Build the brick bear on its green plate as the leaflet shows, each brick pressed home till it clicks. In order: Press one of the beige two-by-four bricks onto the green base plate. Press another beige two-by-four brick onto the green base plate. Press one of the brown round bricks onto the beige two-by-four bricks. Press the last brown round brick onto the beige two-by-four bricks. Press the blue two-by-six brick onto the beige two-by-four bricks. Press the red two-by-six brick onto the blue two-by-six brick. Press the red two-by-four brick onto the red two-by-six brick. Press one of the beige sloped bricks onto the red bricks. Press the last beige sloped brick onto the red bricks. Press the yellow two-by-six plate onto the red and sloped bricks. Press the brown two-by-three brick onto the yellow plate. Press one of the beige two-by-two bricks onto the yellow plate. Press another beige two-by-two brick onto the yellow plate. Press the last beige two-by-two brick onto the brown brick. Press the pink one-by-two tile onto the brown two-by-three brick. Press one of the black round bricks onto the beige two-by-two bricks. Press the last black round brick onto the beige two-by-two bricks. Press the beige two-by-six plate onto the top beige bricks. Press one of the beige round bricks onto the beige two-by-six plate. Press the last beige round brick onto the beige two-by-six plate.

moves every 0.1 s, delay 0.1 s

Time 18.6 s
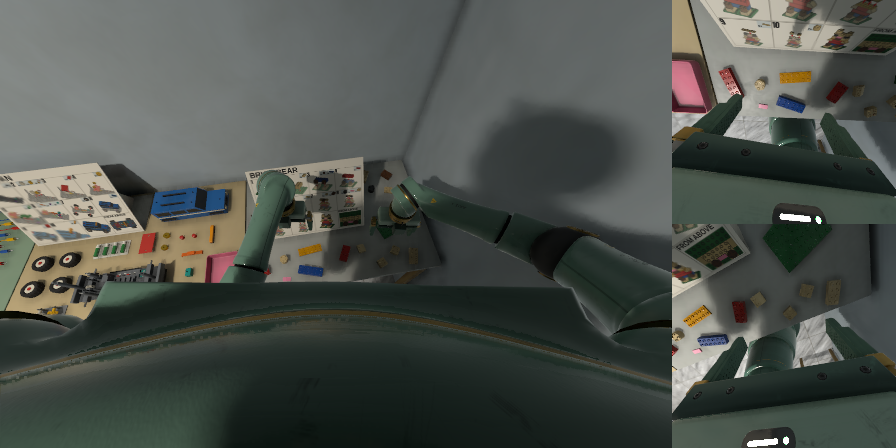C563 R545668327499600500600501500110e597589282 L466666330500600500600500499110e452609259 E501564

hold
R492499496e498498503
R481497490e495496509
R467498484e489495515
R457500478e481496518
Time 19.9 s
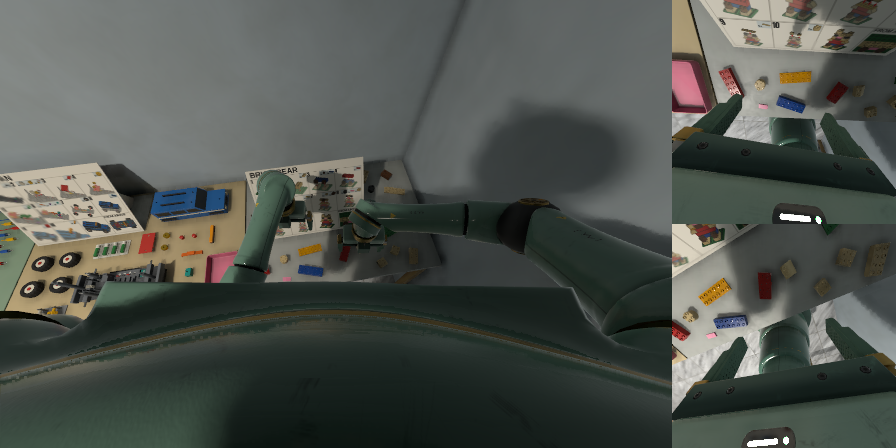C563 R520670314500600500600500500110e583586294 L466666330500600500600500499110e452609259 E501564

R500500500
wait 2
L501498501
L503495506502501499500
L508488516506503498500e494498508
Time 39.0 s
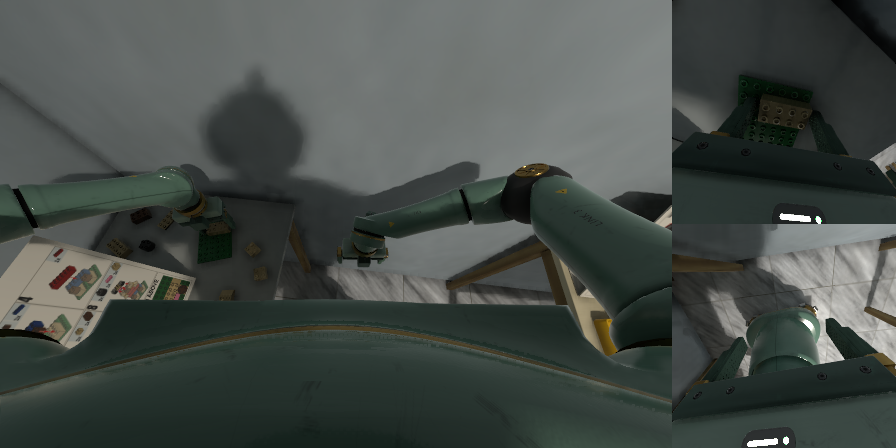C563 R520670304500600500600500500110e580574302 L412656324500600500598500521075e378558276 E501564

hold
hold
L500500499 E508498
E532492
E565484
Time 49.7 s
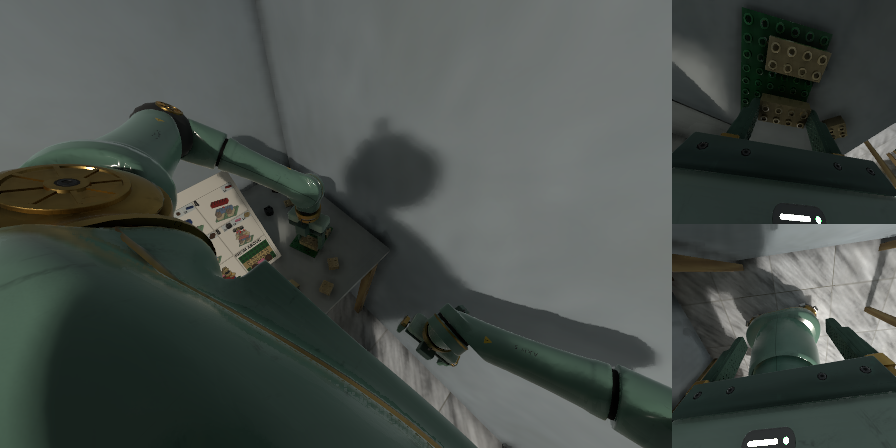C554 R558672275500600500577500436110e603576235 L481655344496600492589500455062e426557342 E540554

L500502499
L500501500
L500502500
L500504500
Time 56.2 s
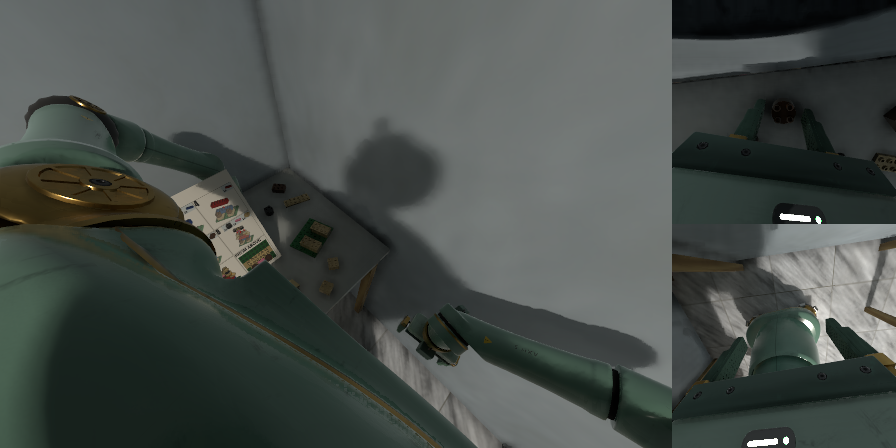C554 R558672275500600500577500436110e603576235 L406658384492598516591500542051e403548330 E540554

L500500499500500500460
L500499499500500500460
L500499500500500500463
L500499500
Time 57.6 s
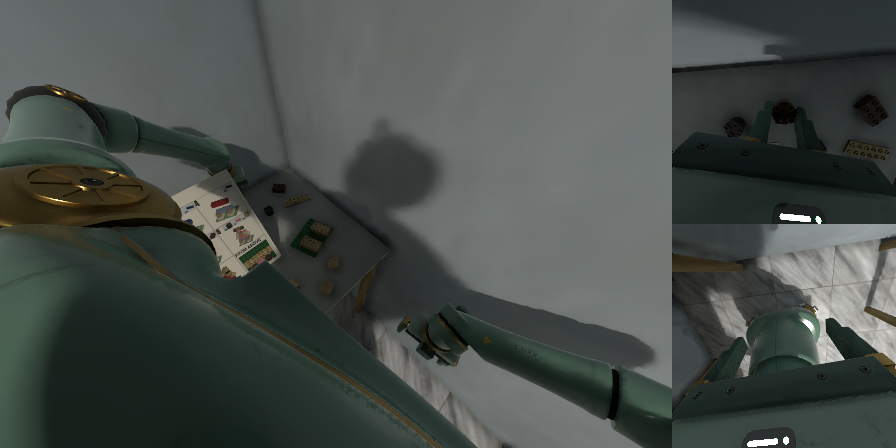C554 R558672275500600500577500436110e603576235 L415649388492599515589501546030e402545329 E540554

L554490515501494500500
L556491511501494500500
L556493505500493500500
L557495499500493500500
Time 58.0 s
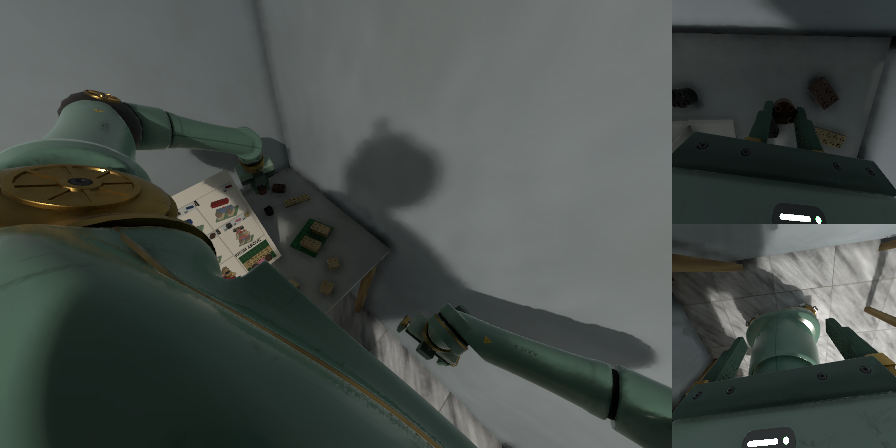C554 R558672275500600500577500436110e603576235 L438645394490598515584500554030e410549335 E540554

L556497492500494500500
L555498485500494500500e524505512
L552500477500493500500
L549501471500493500500
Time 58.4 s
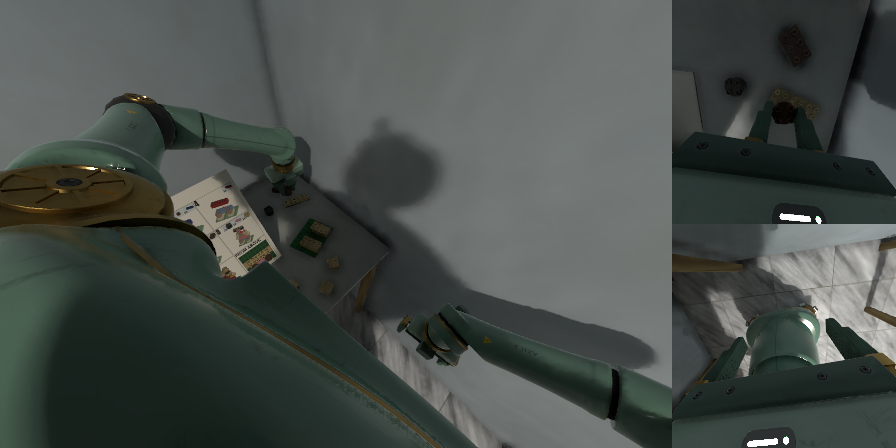C554 R558672275500600500577500436110e603576235 L461645390489598514579500561030e420553340 E540554

L544503465500494500500
L542503461500494499500
L537504457500493499500
L533505455499493500500
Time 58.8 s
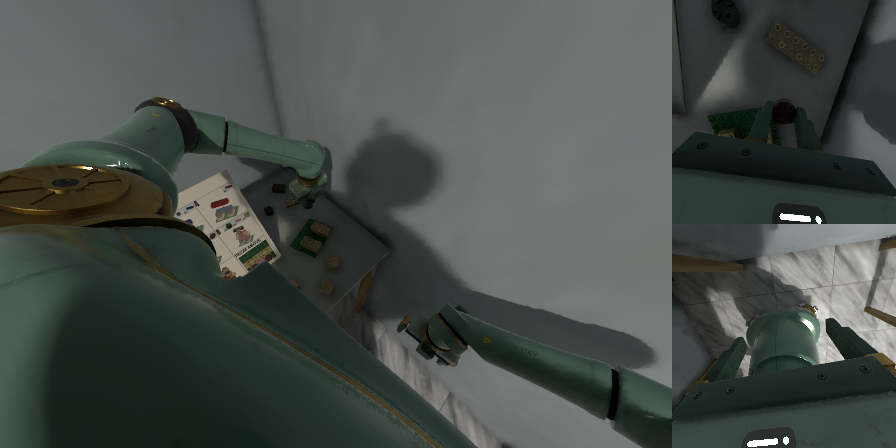C554 R558673275500600500577500436110e603576235 L479646375488598513573500568030e427555343 E540554

L527504460499494500500e518505505
L521504468499496500500
L514502478500497500500
L508501485
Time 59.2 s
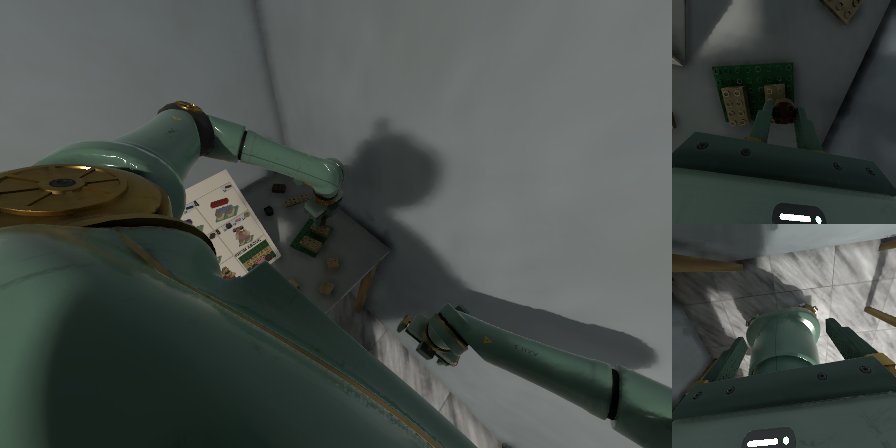C554 R558672275500600500577500436110e603576235 L490648360487598511568500574030e434558345 E540554

L504500492500499500500
L502501496
hold
hold
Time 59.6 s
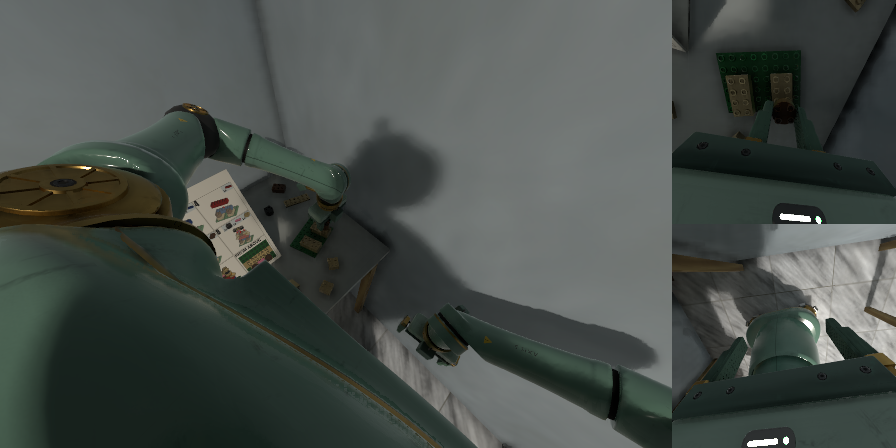C554 R558672275500600500577500436110e603576235 L492648357487598512567500575030e436559345 E540554

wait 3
L500503499
L500507499
L500507499
L500504499500500499500
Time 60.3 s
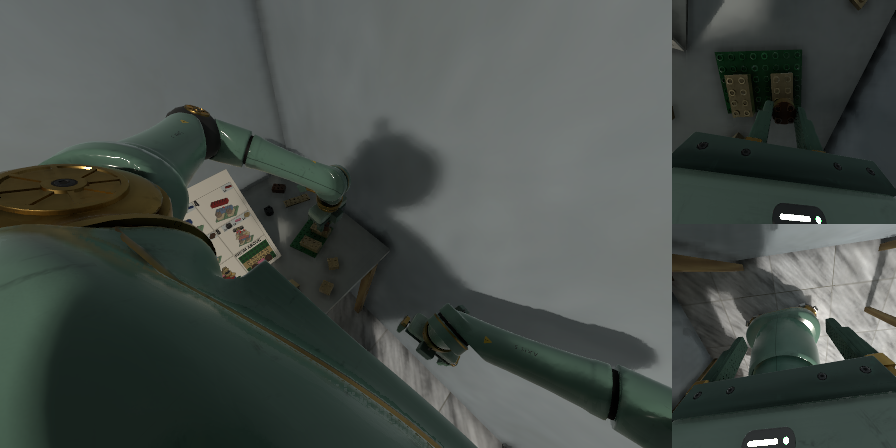C554 R558672275500600500577500436110e603576235 L492650357486598511566501575030e436560345 E540554

L500503500
L500503500
hold
L500501499
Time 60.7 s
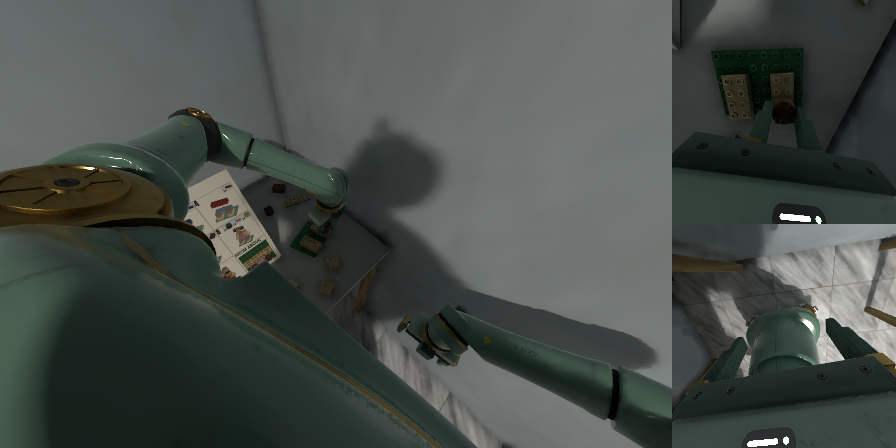C554 R558672275500600500577500436110e603576235 L492651357487599511566500575030e437561345 E540554

L499504499
L499507500
L499507500
L499507500
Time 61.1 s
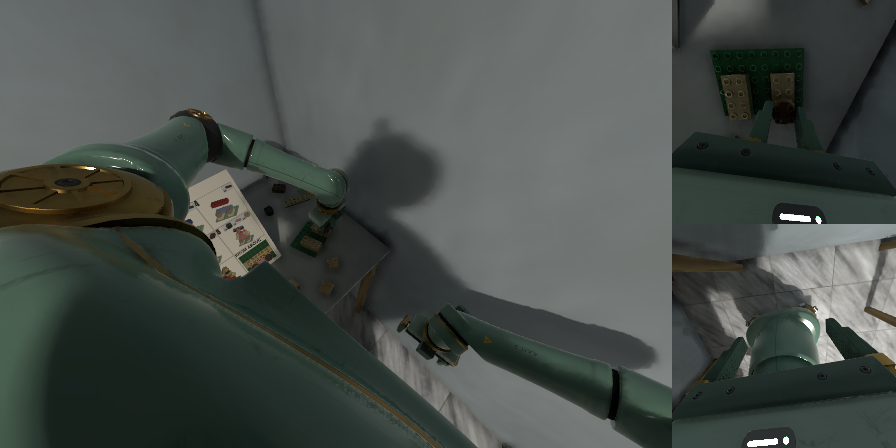C554 R558672275500600500577500436110e603576235 L492652357487599512566500575030e437561345 E540554

L499503500
L499500499
hold
hold
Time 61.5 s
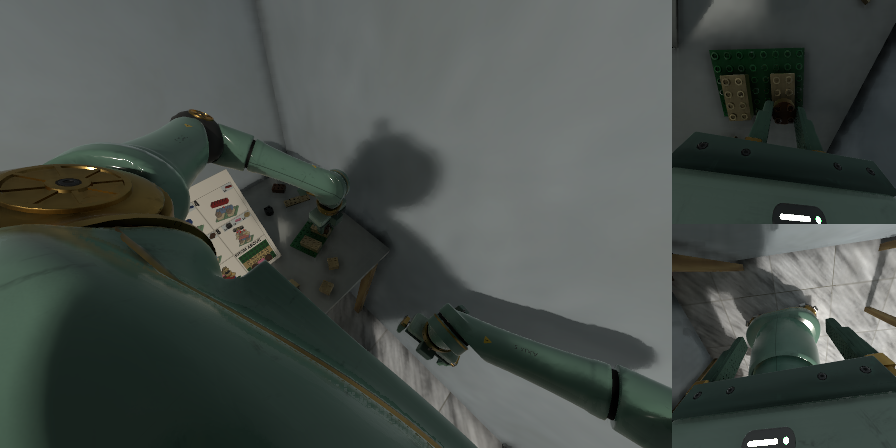C554 R558672275500600500577500436110e603576235 L492652357487598512566500575030e437561345 E540554

hold
L500500500500500500515
L500500500500500500513
hold
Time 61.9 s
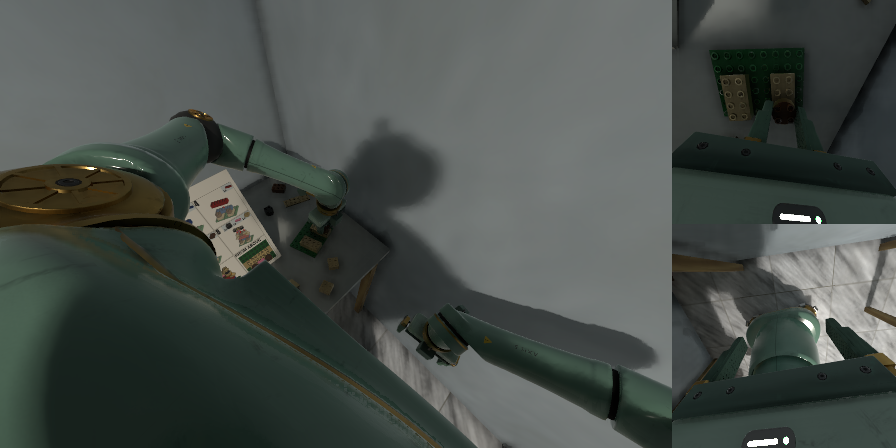C554 R558672275500600500577500436110e603576235 L492652357487598512566500575044e437561345 E540554

L500499500
hold
hold
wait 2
L500488500500505500500
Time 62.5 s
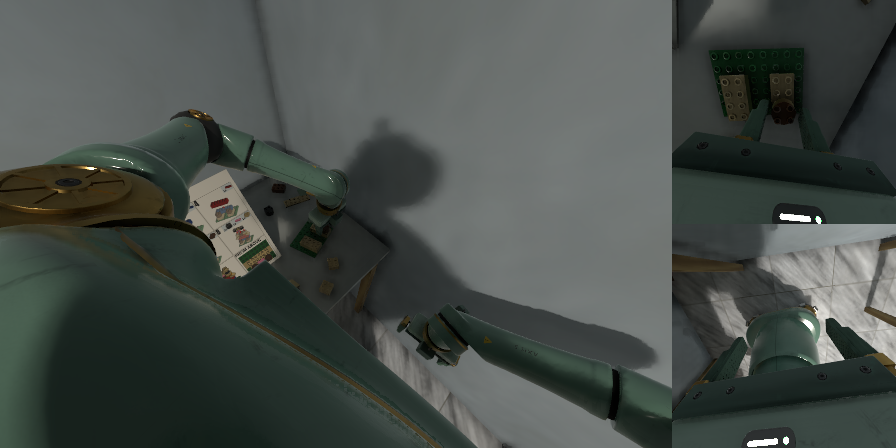C554 R558672275500600500577500436110e603576235 L492652357487598512566500575043e437561345 E540554

L501477500500510500500
L502476498499512500500
L502481496498512500500
L503482494497514500500
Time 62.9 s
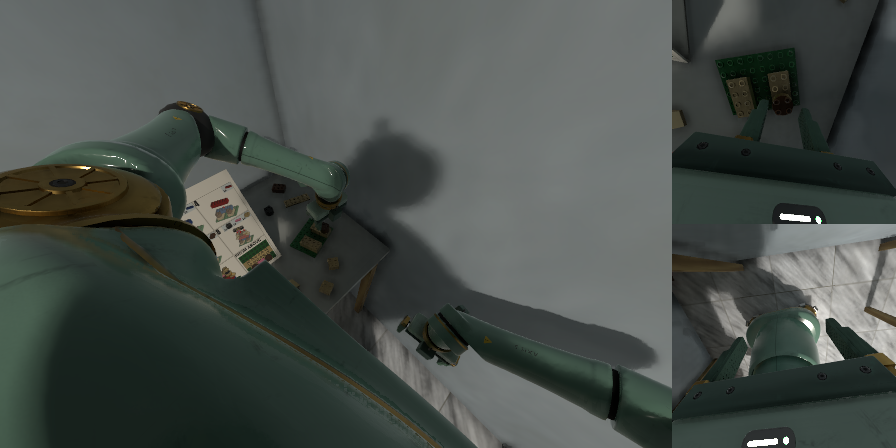C554 R558672275500600500577500436110e603576235 L492645356489599512576500565043e434558345 E540554

L504479492496516499500
L505477491495517499500
L505476491495517499500
L506477491496518499500
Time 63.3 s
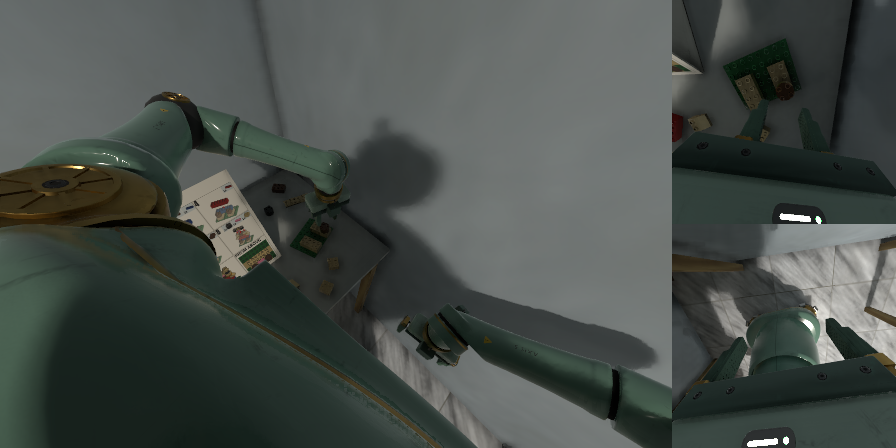C554 R558672275500600500577500436110e603576235 L494636353493599509589502546043e431554345 E540554

L506477490496518498500
L506477489495517498500
L506478489495516498500
L506481491496514498500
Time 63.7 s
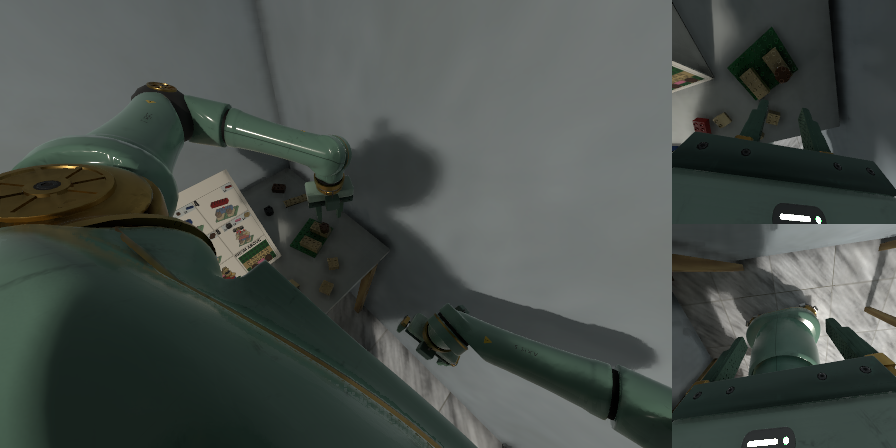C554 R558672275500600500577500436110e603576235 L496627350497600505597502525043e429550345 E540554

L504486492497512499500
L503490495498508499500
L502493496499505499500
hold
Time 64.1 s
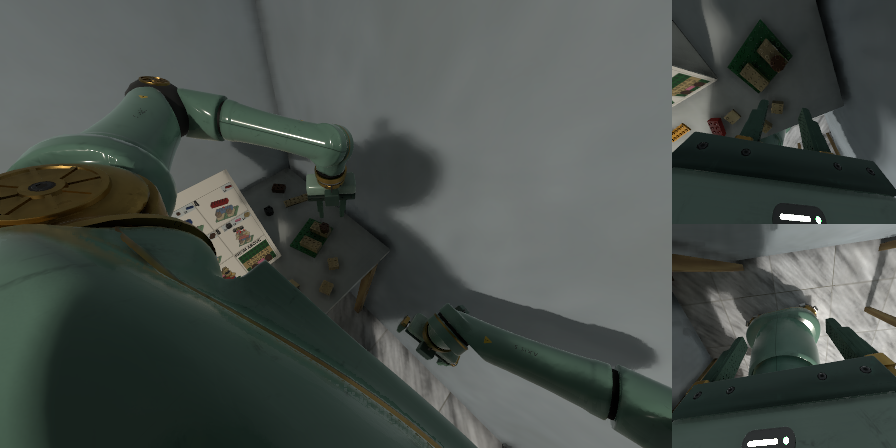C554 R558672275500600500577500436110e603576235 L498621346500600500600500507043e428548345 E540554

L500499499499501500500
hold
hold
L500499499
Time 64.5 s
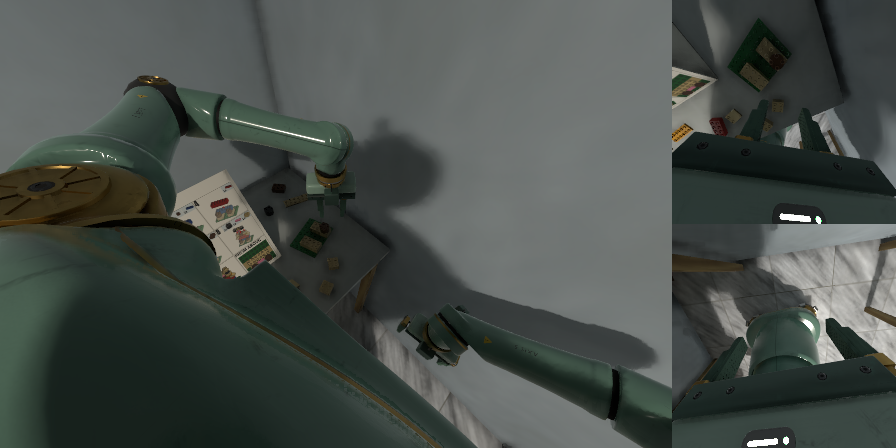C554 R558672275500600500577500436110e603576235 L498620346500600499600500505043e428548345 E540554

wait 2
B496497508
B489491522
B481484538
B474478551
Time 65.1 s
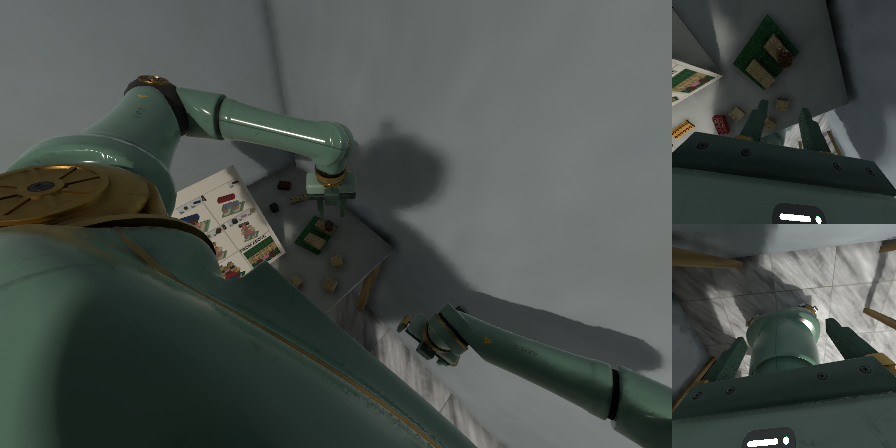C554 R558672274499600500577500436110e603576234 L498620346500600499600500505043e430548347 E540554

B469474563
B467471570
L500500500 B465469574
B465469572
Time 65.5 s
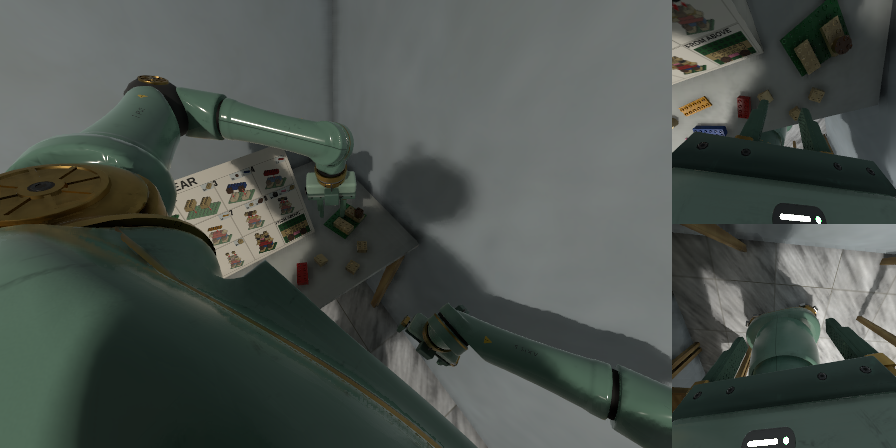C554 R558672275500600500577500436110e604576234 L499620346500600499600500505043e432548349 E540554

B468472566
B472475558
B477481546
B484488531
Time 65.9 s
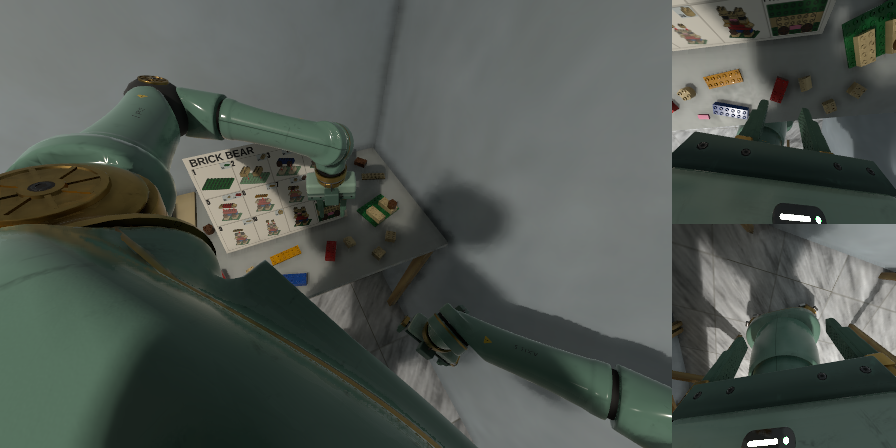C554 R558672275500600500577500436110e603576236 L499620346500600500600500505043e429548346 E540554

B492494515
hold
hold
hold
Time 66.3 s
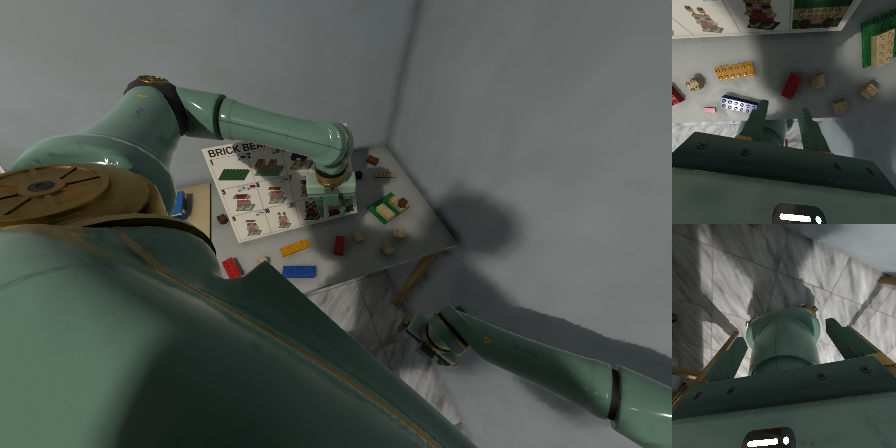C554 R558672275500600500577500436110e603576235 L498620346500600499600500505043e428548345 E540554

hold
hold
R500504500e500502503 L500504500e500506500
R500512500e501507508 L500512500e500516500
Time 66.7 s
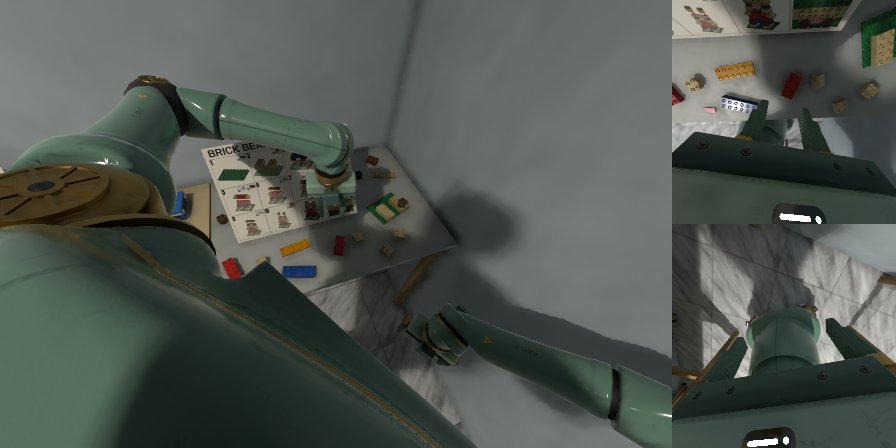C554 R558672275500600500577500436110e603576235 L499620346500600499600500505043e428548345 E540554

R499520499e502513510 L500521500e499525501
R499526500e501519510 L500526500e500529501
R500526500e501520509 L500526500e500528502
R500523499e503519508 L500523499e500526502
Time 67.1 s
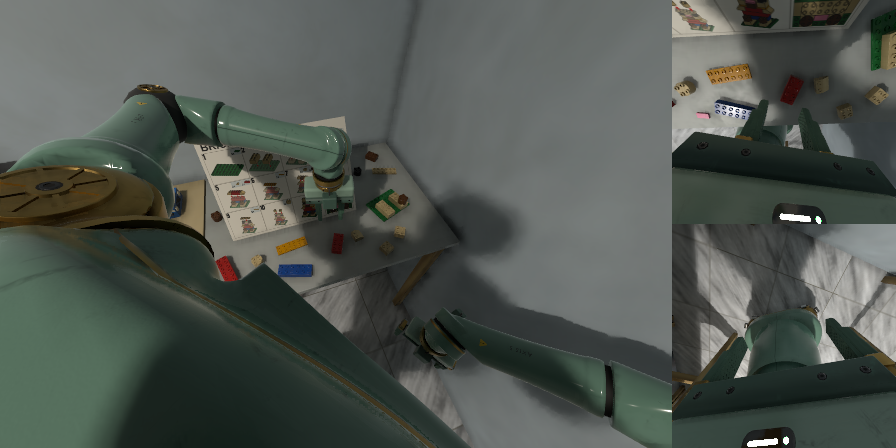C554 R557674273500600500577500436110e602575237 L497622344500600499600500505043e427551344 E540554

R500520500e504518508 L500520499500500500500e500525502
R499520500e504519508 L499520499e499525502
R499520500e504518509 L499520500e499524502
R500517500e505516509 L500517500e499523503
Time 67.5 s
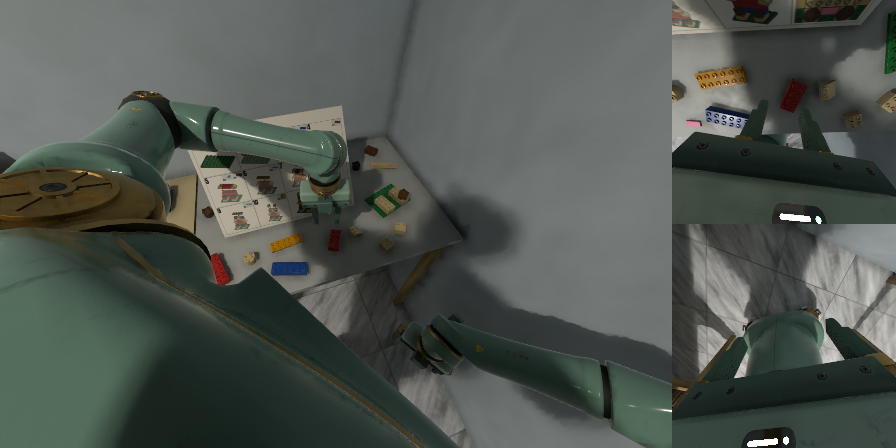C554 R554674270500600500577500436110e601573237 L495622341500600499600500505043e424551342 E540554

R501510501e506511509 L500511500e499519502
Re504503506 L500504499e499511501
hold
hold
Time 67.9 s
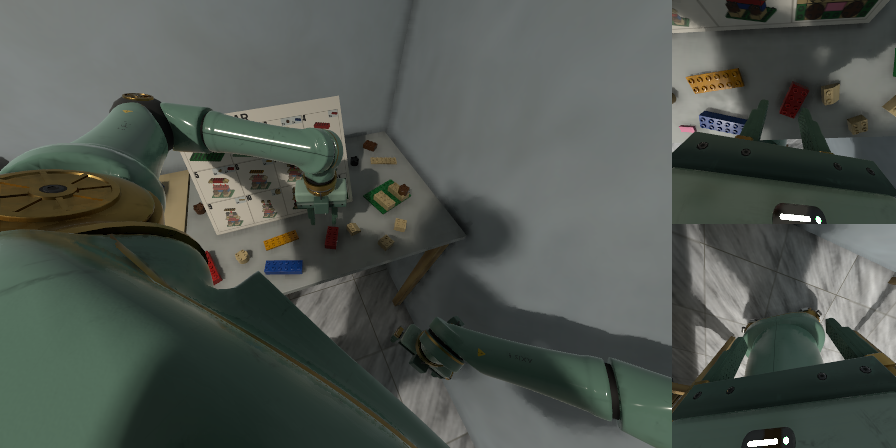C554 R553671268500600500577500436110e601571239 L493620339500600499600500505043e422553340 E540555

hold
hold
L487498501501504499508
L472496502501507499500
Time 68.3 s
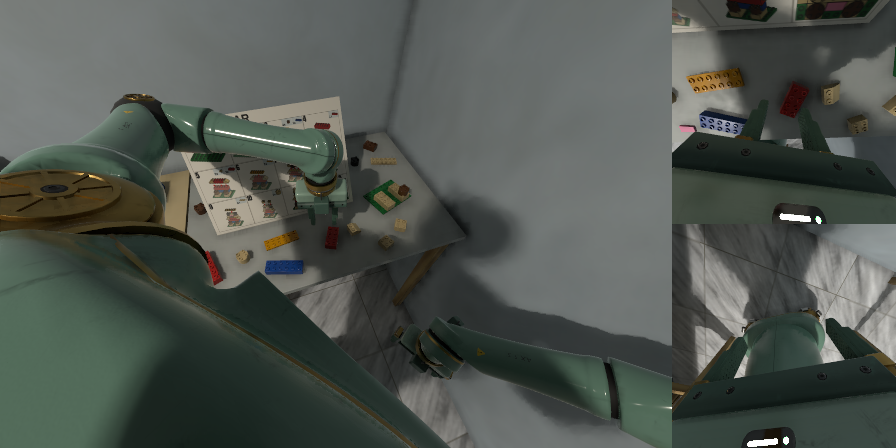C554 R553672268500600500577500436110e601571239 L493620339500600499600500504043e422553341 E540554

L457494501501511498500
L449494500502513498500
L446495498502514498500
L445496495502514499500
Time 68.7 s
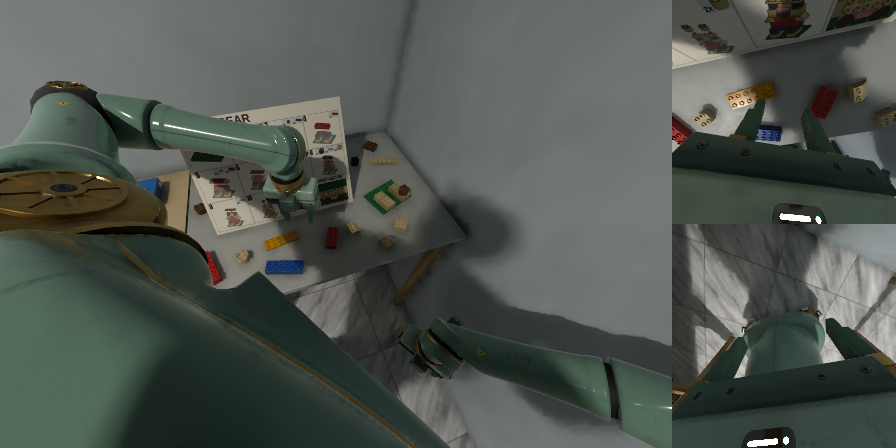C554 R553672268500600500577500436110e601571239 L475618340503600502599497488051e406545333 E540554

L445497493502515499500
L445498492502515499500
L445499492502514499500e474465455
L445499493502514499500e478469453
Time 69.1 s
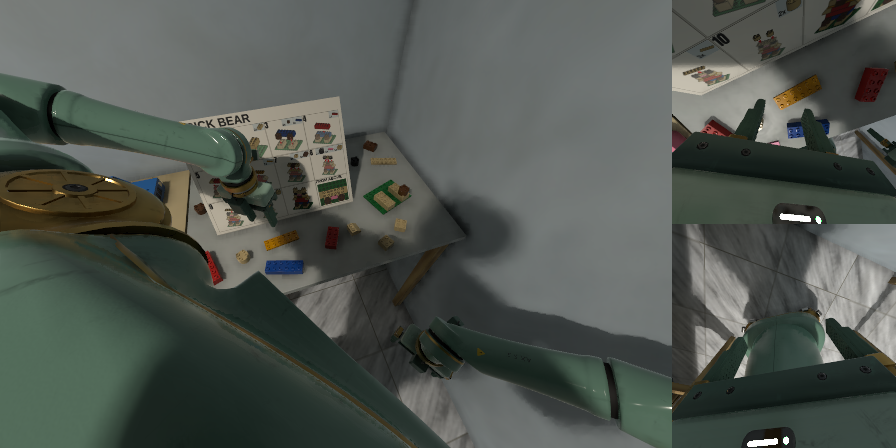C554 R553672268500600500577500436110e601571239 L452617337505600504595496468051e390529316 E540554

L445499497503515499500e483473454
L445500501503515499500e488477459
L445500507503514500500e492483466
L445500511503514500500e494490472
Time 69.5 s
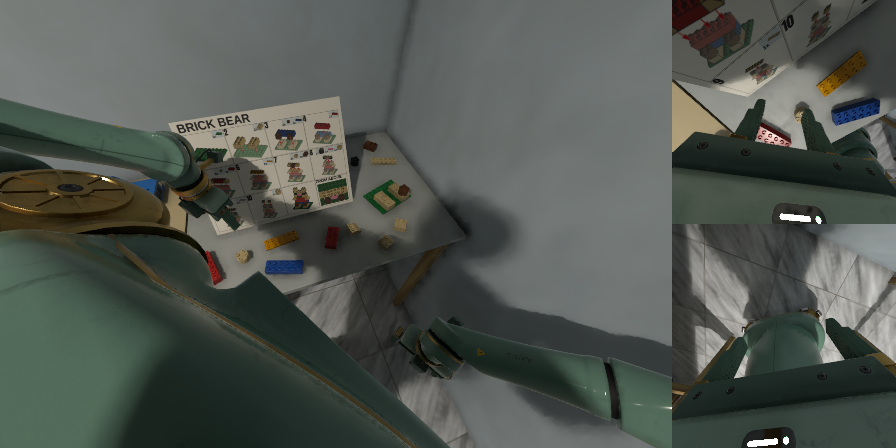C554 R553672268500600500577500436110e601571239 L429617336508599507586496449051e383518297 E540554

L446500515503515500500e495497477
L448500518503515499500e495504483
L449505520503515500500e495512490
L452510520503514500500e495518496
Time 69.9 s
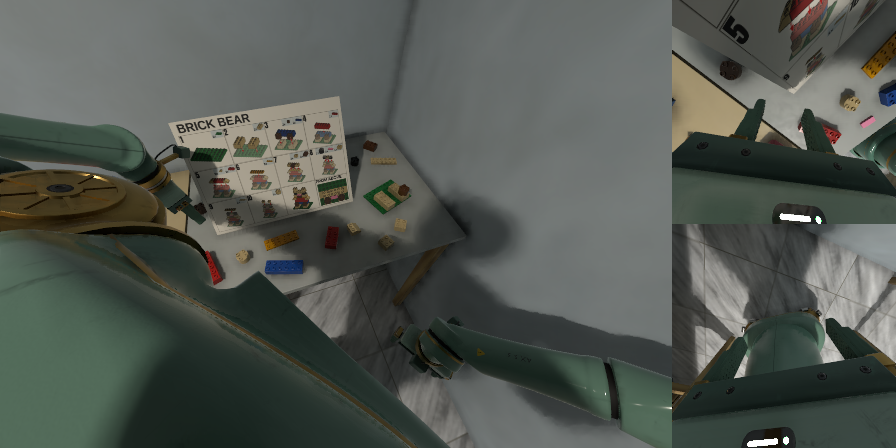C554 R553672268500600500577500436110e601571239 L407617343511599509573497432051e380516287 E540554

L463519516503513500500
L476524512503511500500
L491519516
L501510524501502501500
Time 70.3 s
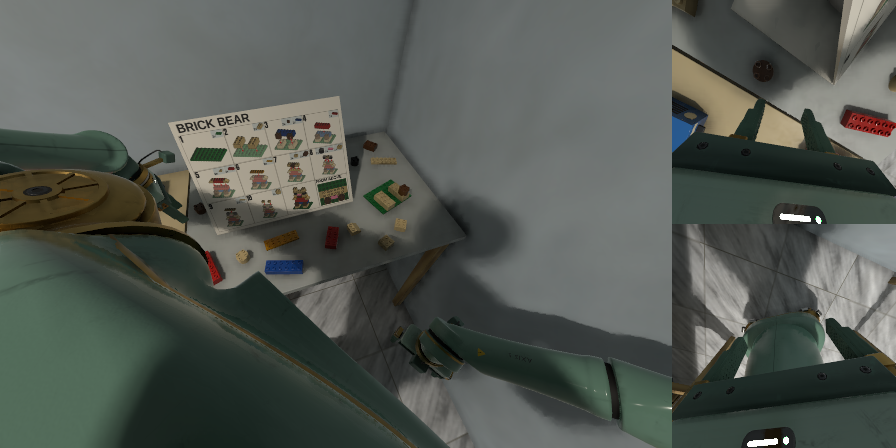C554 R553672268500600500577500436110e601571239 L393625349514599510561500421051e379524287 E540554

L506504528
L506503528
L505502521
L503502514
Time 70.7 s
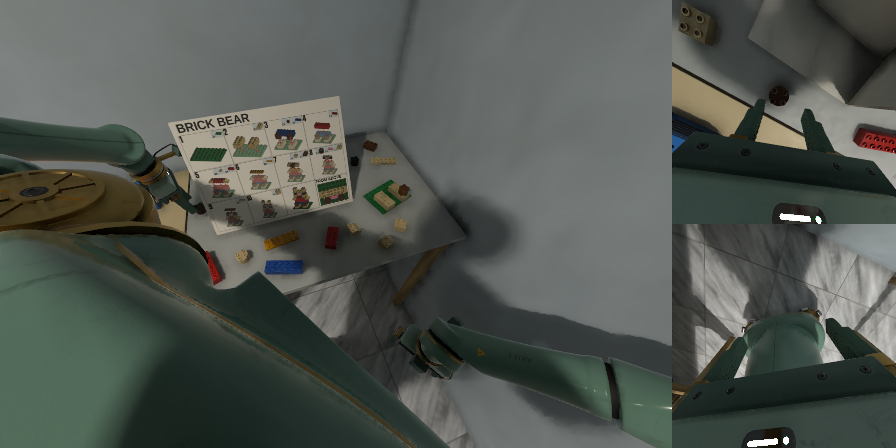C554 R553672268500600500577500436110e601571239 L394627359513599510561500420051e381528296 E540554

L502501507
L501500503
hold
hold
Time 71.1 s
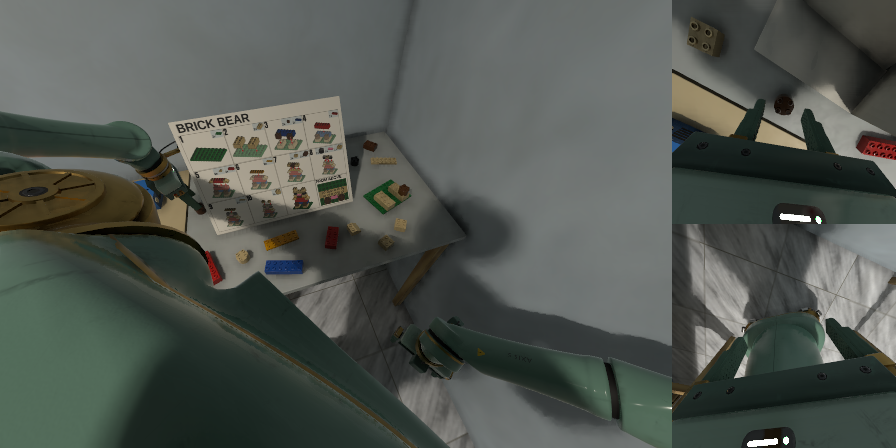C554 R553672268500600500577500436110e601571239 L395627363513599510561500420051e382530300 E540554

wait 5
L499500499
hold
L499499499
hold
hold
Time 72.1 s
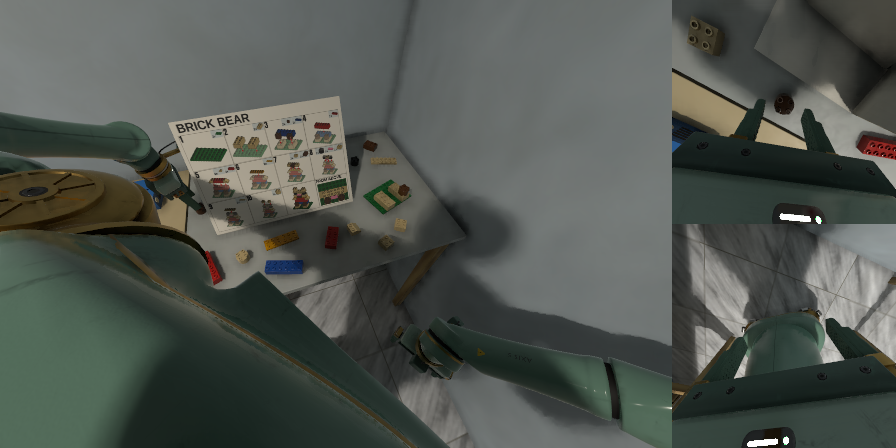C554 R553672268500600500577500436110e601571239 L395627363513599511561501420051e382529300 E540554

L501508500
L501516499500499500500
L501518499
L500515500500499500500
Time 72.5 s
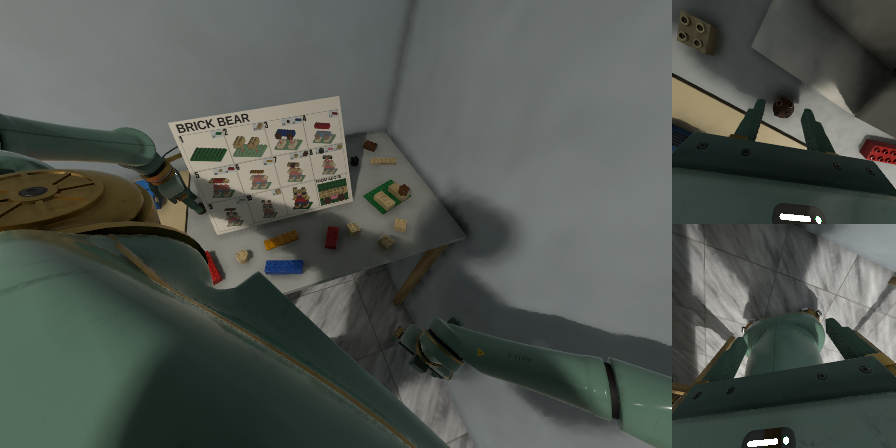C554 R553672268500600500577500436110e601571239 L395632363513599510561500421051e382531301 E540554

L500510500
L500506500
L500502499
hold
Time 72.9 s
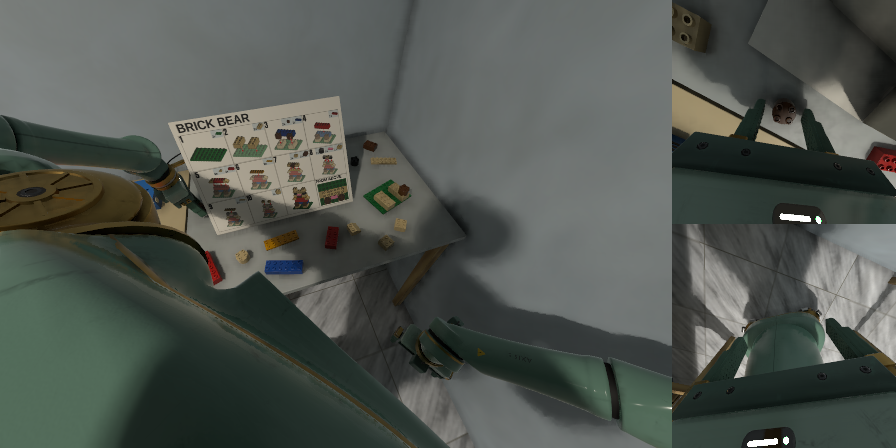C554 R553672268500600500577500436110e601571239 L395636363513599510562500421051e383532304 E540554

hold
L500500500500500500460
L500500500500500500460
L500500500500500500460
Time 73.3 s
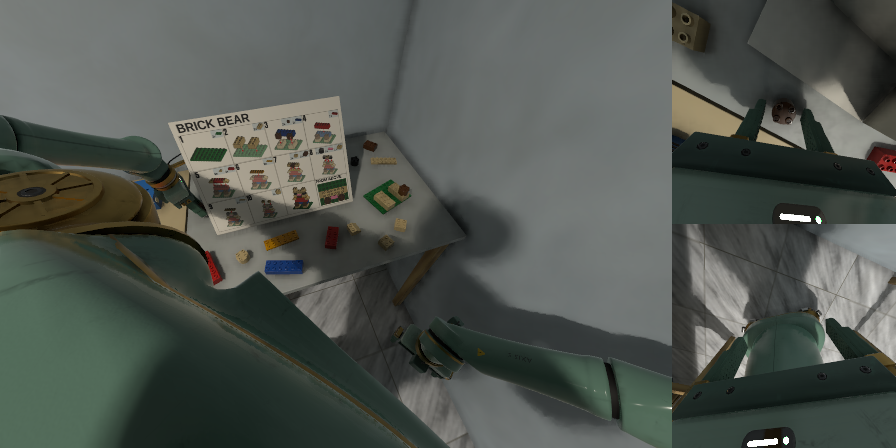C554 R553672268500600500577500436110e601571239 L395636363513599510562500421034e383532304 E540554

L500499499500500500490
L500499499500500500490
L500499500500500500490
L500500500
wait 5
L499485500
